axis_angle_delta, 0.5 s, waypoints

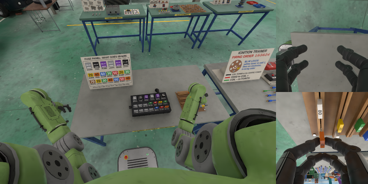R 416 -555 96, 1 -57 -82, 100 1 0, 2, tips 19 -8 146, 18 10 146, -18 5 145, -18 -4 145. L 416 462 130, 0 0 -100, 100 1 0, 60, tips 19 38 147, 18 -38 147, -18 -37 147, -18 38 146. Base. Head -7 56. Camera 104 -9 808, 55 -7 -83, -12 -99 0

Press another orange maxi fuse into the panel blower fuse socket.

right position: 0.7 17.0 2.4; rotation: 0.05 0.79 -0.62 0.3; gripper: 0.0; thumb: 0.0 2.5 -1.4; index: 0.0 -3.4 -2.2; middle: 0.0 -3.2 -2.1; ring: 0.0 3.2 -2.2
left position: 0.0 0.1 0.0; rotation: -0.69 -0.73 -0.01 0.1; gripper: 6.0; thumb: 0.0 0.1 0.0; index: 0.0 -0.1 0.0; middle: 0.0 0.0 0.0; ring: 0.0 0.0 0.0
base: 0.0 0.0 0.0
